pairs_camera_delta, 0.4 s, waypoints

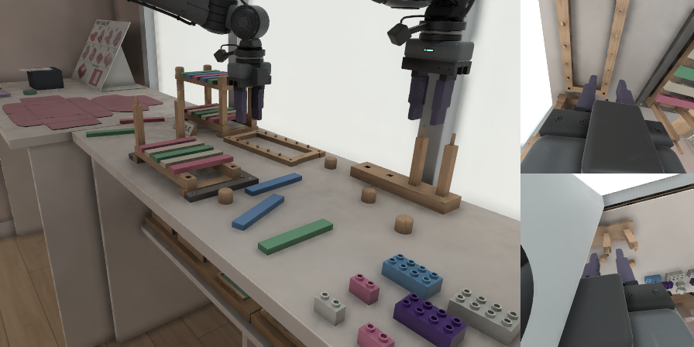R 286 -101 702, -2 93 37, 58 31 -75, 32. L -27 -137 969, -2 93 36, -74 23 -63, 38. Base. Camera 308, 2 -93 -36

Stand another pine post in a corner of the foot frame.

R: position x=-1 y=+65 z=+23 rotation rx=+0.0 ry=+0.9 rz=+0.4 | L: position x=+0 y=+0 z=+0 | base forward=+0 left=+0 turn_left=+0.0
